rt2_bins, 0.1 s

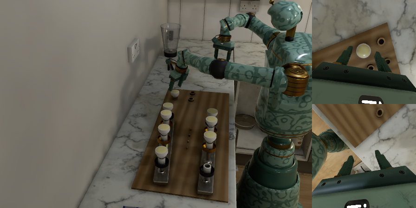R 353 -240 1116, 5 9 -99, 89 -45 0, 64. L 600 -88 1002, 25 -17 -95, -56 -83 0, 67. Base. Camera 372 1489 1821, 18 -84 -51, -98 -20 -1

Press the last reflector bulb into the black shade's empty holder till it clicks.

0 128 128 128 128 128 128 106 128 128 124 128 128 128 100 128 128 128
